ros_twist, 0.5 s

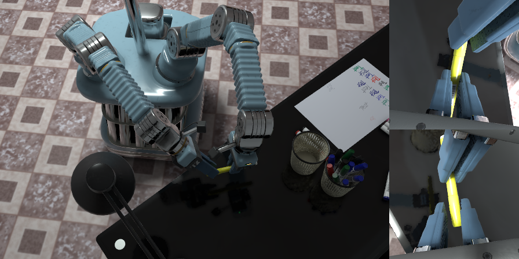R 560 349 668, 15 69 -71, 83 31 47, 22. L 544 410 667, 6 -18 -98, -94 -35 0, 13. Camera 1011 410 1688, -49 -11 -87, -13 99 -5

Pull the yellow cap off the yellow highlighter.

right_twist: {linear: {x: 0.005, y: -0.012, z: -0.001}, angular: {x: 0.00, y: 0.00, z: 0.00}}
right_gripper: {position: 0.000}
left_twist: {linear: {x: -0.001, y: 0.002, z: 0.000}, angular: {x: 0.00, y: 0.00, z: 0.00}}
left_gripper: {position: 0.000}
